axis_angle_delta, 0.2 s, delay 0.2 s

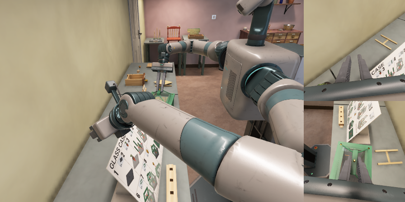R 442 -234 248, 12 58 -81, 98 -21 0, 17. L 637 293 347, 63 -44 -64, -57 -82 0, 22. Base. Camera 414 752 724, 7 -87 -49, -100 -6 -4

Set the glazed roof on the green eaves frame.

right position: 0.0 0.1 -0.6; gripper: 0.0
left position: 0.0 0.0 0.0
base: 0.0 0.0 0.0
